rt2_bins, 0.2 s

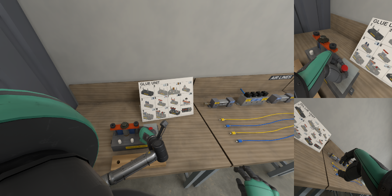R 365 -168 184, 70 11 -71, 65 31 69, 19, tips 15 30 124, 24 64 125, 6 64 125, -10 40 66, -22 39 59. L 390 240 112, 70 11 -70, 16 -99 0, 10, tips 16 -30 124, 16 -65 125, 6 -45 63, -10 -43 56, -22 -42 51. Base. Head 34 40. Camera 73 48 667, 63 44 -64, 56 -83 0

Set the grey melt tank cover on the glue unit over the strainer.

0 128 128 128 128 128 128 203 128 128 128 128 128 128 128 128 128 128 128 128 128 128 128 128 128 125 128 128 128 255 128 128 128 128 128 128 128 128 128 128 128 128 128 128 128 128 128 128 128 128
